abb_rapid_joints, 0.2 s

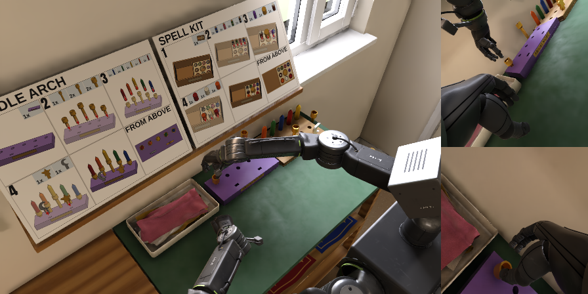R joints 85 -3 -88 51 55 -65 55, 666 78 102, 0 0 -100, 99 10 0, 36, tips 12 15 105, 20 64 106, 5 64 106, -8 34 55, -18 33 50. L joints 103 68 -123 130 37 -39 62, 467 187 69, 15 -8 -99, -87 45 -17, 38, tips 13 -14 105, 18 -64 105, 3 -64 105, -10 -65 102, -23 -67 92. Torso joints 652. Base. Camera 19 597 1091, 53 -45 -72, -65 -76 0
T_ROB_R: MoveAbsJ [85.5,-3.3,-88.1,50.8,55.3,-65.3,55.0], vmax, fine, tool0;
T_ROB_R: g_MoveTo 36.4;
T_ROB_R: Set_thumb [12.5,15.1,104.5];
T_ROB_R: Set_index [19.9,64.1,105.7];
T_ROB_R: Set_middle [5.3,64.0,105.6];
T_ROB_R: Set_ring [-8.4,34.0,55.3];
T_ROB_R: Set_little [-17.9,32.7,50.0];
T_ROB_L: MoveAbsJ [102.8,67.8,-122.7,130.5,36.8,-38.6,62.0], vmax, fine, tool0;
T_ROB_L: g_MoveTo 37.5;
T_ROB_L: Set_thumb [12.7,-14.2,104.6];
T_ROB_L: Set_index [17.9,-64.3,105.1];
T_ROB_L: Set_middle [3.4,-64.4,105.3];
T_ROB_L: Set_ring [-10.5,-64.6,101.8];
T_ROB_L: Set_little [-22.6,-67.0,92.1];
Set_torso [651.6];
Set_base [0.0,0.0,0.0];

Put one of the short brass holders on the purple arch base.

T_ROB_R: MoveAbsJ [85.6,-3.0,-88.1,51.3,55.3,-65.6,55.2], vmax, fine, tool0;
T_ROB_R: g_MoveTo 39.1;
T_ROB_R: Set_thumb [12.6,13.6,104.5];
T_ROB_R: Set_index [19.9,65.2,105.6];
T_ROB_R: Set_middle [5.3,65.1,105.6];
T_ROB_R: Set_ring [-8.5,34.3,55.5];
T_ROB_R: Set_little [-17.7,32.7,50.1];
T_ROB_L: g_MoveTo 37.7;
T_ROB_L: Set_thumb [12.6,-14.1,104.6];
T_ROB_L: Set_index [17.9,-64.4,105.1];
T_ROB_L: Set_middle [3.4,-64.5,105.3];
T_ROB_L: Set_ring [-10.4,-63.9,101.8];
T_ROB_L: Set_little [-22.7,-67.2,92.1];
Set_base [0.0,-0.1,0.0];
